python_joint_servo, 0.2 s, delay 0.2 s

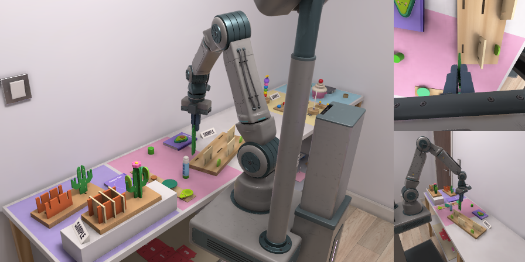R joints 5 18 -25 118 11 45 41, 436 -189 162, 0 0 -100, -98 -21 0, 4. Torso joints 504. Base. Camera -350 940 831, 51 -74 -45, -82 -58 2
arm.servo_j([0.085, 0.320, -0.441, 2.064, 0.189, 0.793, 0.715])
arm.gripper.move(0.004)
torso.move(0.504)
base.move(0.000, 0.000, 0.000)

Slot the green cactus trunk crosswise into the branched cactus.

arm.servo_j([-0.062, 0.265, -0.354, 1.999, 0.108, 0.902, 0.725])
arm.gripper.move(0.000)
